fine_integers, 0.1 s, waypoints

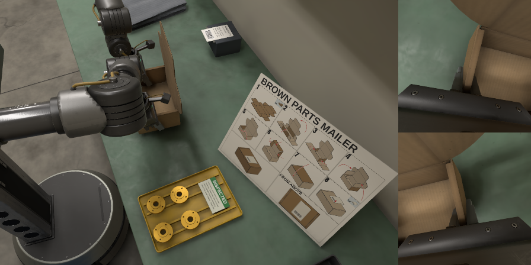R 537 -68 40, 35 0 -94, 0 -100 0, 9. L 537 142 40, 34 0 -94, 0 -100 0, 9. Base. Camera 497 -686 899, 16 53 -83, 96 -28 0
53726,-6767,3978,-30921,49,-5508,902,53725,14243,4007,-30906,56,-5395,902,0,0,0

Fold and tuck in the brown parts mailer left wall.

53539,-6609,4008,-30924,81,-5458,0,53533,14298,4207,-30994,89,-5464,0,832,-16,-522
